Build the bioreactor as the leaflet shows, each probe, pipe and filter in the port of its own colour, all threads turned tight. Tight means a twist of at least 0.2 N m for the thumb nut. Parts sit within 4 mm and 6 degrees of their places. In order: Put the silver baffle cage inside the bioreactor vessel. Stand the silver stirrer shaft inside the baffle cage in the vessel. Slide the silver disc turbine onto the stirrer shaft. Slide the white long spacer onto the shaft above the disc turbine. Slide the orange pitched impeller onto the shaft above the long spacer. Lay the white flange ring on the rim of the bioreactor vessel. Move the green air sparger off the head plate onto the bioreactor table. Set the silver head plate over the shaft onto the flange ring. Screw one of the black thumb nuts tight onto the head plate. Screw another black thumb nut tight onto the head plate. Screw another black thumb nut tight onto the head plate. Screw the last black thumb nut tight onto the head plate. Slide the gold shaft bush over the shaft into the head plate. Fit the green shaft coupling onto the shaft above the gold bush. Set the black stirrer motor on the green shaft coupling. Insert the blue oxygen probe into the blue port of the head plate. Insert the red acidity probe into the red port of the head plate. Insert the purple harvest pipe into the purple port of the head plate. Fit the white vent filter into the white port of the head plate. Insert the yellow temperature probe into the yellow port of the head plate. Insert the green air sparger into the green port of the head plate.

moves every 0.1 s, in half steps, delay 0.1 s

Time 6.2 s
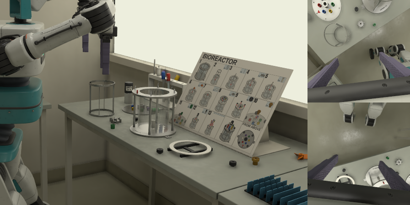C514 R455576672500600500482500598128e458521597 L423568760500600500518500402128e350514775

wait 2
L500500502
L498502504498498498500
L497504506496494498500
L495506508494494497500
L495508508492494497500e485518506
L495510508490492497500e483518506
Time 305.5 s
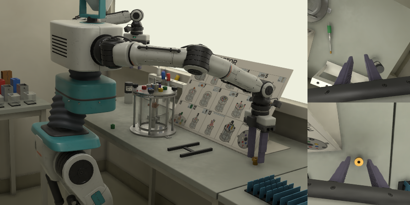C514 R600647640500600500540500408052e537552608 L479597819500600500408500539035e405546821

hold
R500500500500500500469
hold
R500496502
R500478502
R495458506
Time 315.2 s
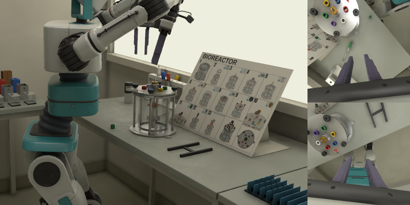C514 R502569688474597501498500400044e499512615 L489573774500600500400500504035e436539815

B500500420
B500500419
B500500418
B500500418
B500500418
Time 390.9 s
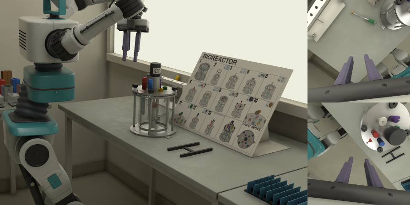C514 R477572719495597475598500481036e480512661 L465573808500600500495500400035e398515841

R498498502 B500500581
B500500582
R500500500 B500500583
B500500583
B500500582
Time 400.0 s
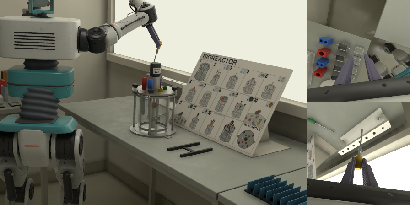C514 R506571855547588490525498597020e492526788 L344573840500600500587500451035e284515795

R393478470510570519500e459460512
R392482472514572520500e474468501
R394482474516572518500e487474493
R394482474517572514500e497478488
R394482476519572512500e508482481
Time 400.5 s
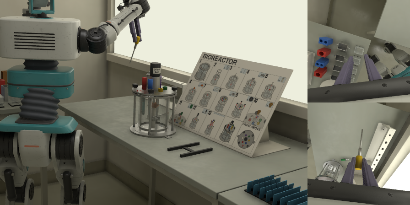C514 R476565847519596478581497559020e482516791 L344573840500600500587500451035e284515795

R394480478521572510500e511480475
R395480481521572508500e509478473
R397480483523570507500e503474472
R401482483524568505500e499470472
R419484485518558502500
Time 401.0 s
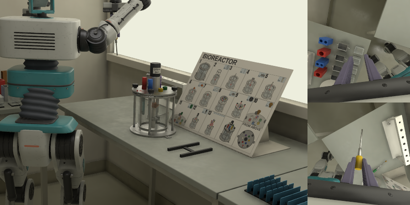C514 R447560841502600492600497495020e483510784 L344573840500600500587500451035e284515795

R439488489514544503500
R466494496508524503500
hold
R500500500
R500502500500500500500
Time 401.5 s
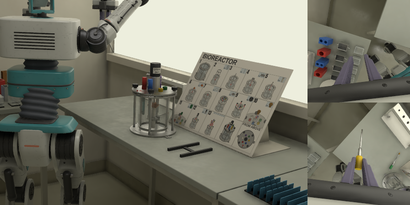C514 R436557839500600500595500468020e481505781 L344573840500600500587500451035e284515795

R500500500
hold
B500500496
B500500488
B500500480
L502500500 B500500472
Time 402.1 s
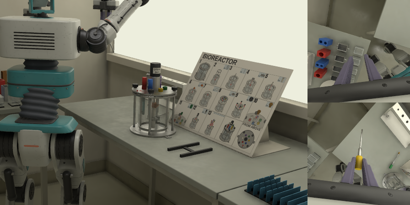C514 R438557838500600499594500466020e482505779 L346573841500600500586500450035e285515797

R502500498 L502500500 B500500464
B500500456
B500500450
R502500500 L502500500 B500500444
B500500438
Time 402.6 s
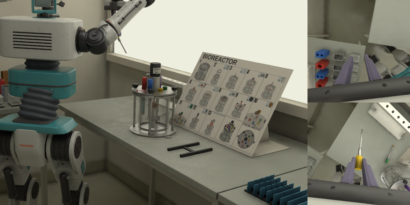C514 R454558828500600500588500453020e489505763 L363573844500600500578500437035e297515810

R502500500500502500500 B500500433
B500500429
B500500425
B500500422
B500500420
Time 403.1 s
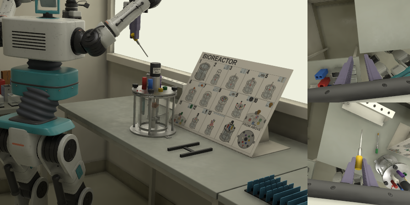C514 R479558804500600500572500431020e495505733 L395573844500600500559500419035e322515828

B500500420
B500500420
B500500420
B500500421
B500500424
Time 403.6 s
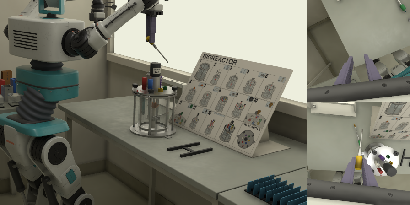C514 R498558770499600500547500412020e492505696 L431573833500600500531500405035e357515840

B500500428
B500500432
B500500436
B500500442
B500500448
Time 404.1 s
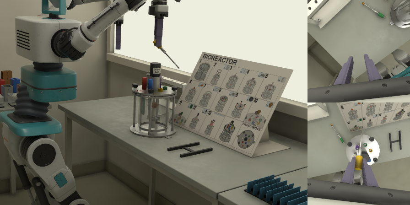C514 R506558735500600500521500402020e480505667 L458573815500600500504500400035e389515842

B500500454
B500500461
R498500502 B500500470
B500500478
R500498502 L498500502 B500500485
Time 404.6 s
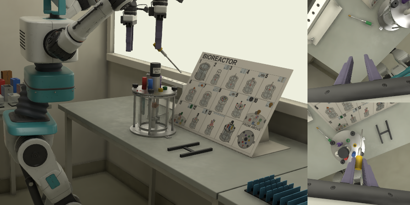C514 R505558714500600500505500400020e468505651 L472573800500600500488500401035e408515839

R502498502500498500500
R500500502
L500500502
hold
hold
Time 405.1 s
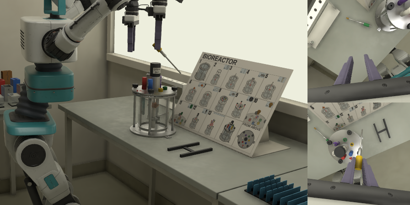C514 R505558711499600500503500400020e467505649 L473573798500600500485500401035e411515838

R503502508504520517500
R508504517507542533500
R512506523510552541500
R511506527513556544500
R513502530518556542500
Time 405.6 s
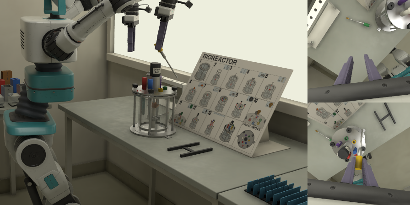C514 R506558715480598507477503403020e471508654 L473573798500600500485500401035e411515838

R515502532522556541500
R518500534526558539500
R521502532528556537500
R517510526523544529500
R512518519516532520500
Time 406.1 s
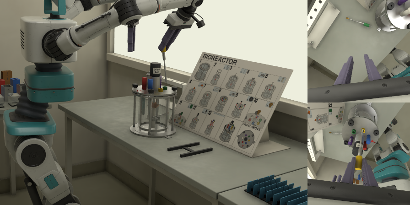C514 R511559723458579545429502430020e478519652 L473573798500600500485500401035e411515838

R507514511509518509500e496510477
hold
hold
hold
R487508489
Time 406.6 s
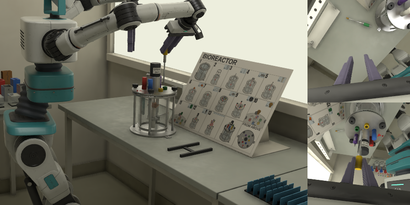C514 R513562726459571558419500442020e477522647 L473573798500600500485500401035e411515838

R478516482
R483518486
R495518493
R500520500
R500518500
